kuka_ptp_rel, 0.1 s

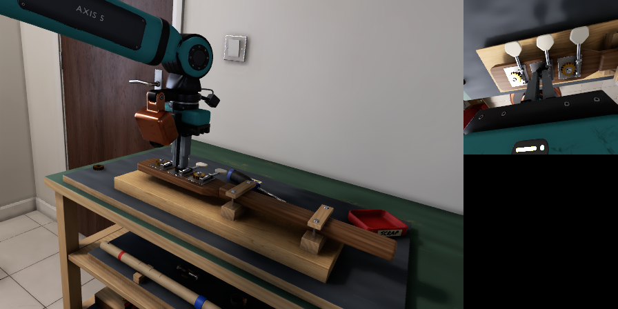R joints 21 -3 106 0 77 160, 583 -204 108, 0 0 -100, -2 -100 0, 7. Camera 66 -582 335, 86 42 -30, 47 -88 11

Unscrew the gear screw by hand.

PTP_REL {A1 0.00, A2 0.01, A3 -0.02, A4 0.02, A5 0.05, A6 -11.84}
GRIP(0.0)
